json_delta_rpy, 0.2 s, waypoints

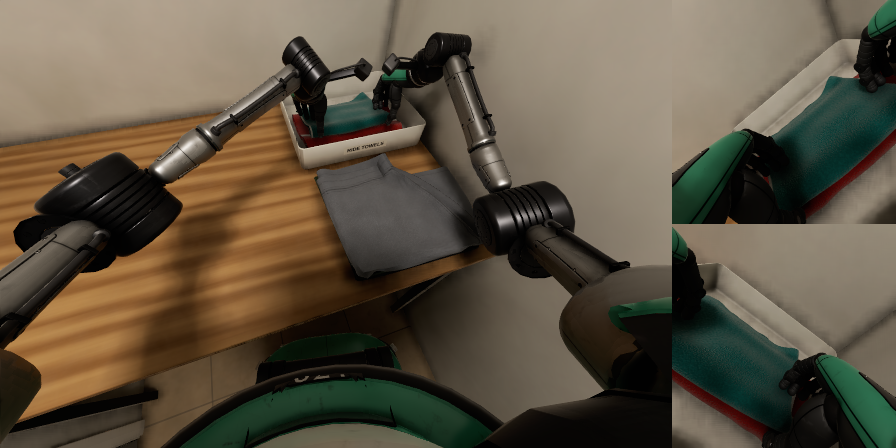R 717 -216 62, 5 9 -99, 97 25 7, 52, tips 15 13 125, 21 81 125, 4 81 125, -13 81 121, -27 83 109. L 681 -34 63, 7 -6 -100, -100 -6 -7, 53, tips 15 -13 124, 21 -80 126, 4 -81 125, -12 -81 122, -27 -83 109. Base. Head -7 49. Camera 151 -9 432, 51 -8 -86, -12 -99 2

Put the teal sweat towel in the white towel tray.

{"right": {"position": {"x": 0.3, "y": 0.0, "z": -1.1}, "grip": 0.54, "thumb": {"thumb_x": 0.1, "thumb_y": -0.3, "thumb_z": 0.0}, "index": {"index_x": 0.0, "index_y": -0.8, "index_z": 0.1}, "middle": {"middle_x": 0.1, "middle_y": -0.1, "middle_z": 0.0}, "ring": {"ring_x": -0.1, "ring_y": 0.4, "ring_z": 0.0}, "little": {"little_x": 0.0, "little_y": 0.4, "little_z": 0.0}}, "left": {"position": {"x": 0.3, "y": 0.0, "z": -1.0}, "thumb": {"thumb_x": 0.2, "thumb_y": -0.1, "thumb_z": 0.0}, "index": {"index_x": 0.1, "index_y": -0.6, "index_z": 0.0}, "middle": {"middle_x": 0.0, "middle_y": 0.2, "middle_z": 0.0}, "ring": {"ring_x": -0.1, "ring_y": -0.6, "ring_z": 0.0}, "little": {"little_x": 0.0, "little_y": -0.7, "little_z": 0.0}}, "base": {"forward": -0.1, "left": 0.0, "turn_left": 0.0}}
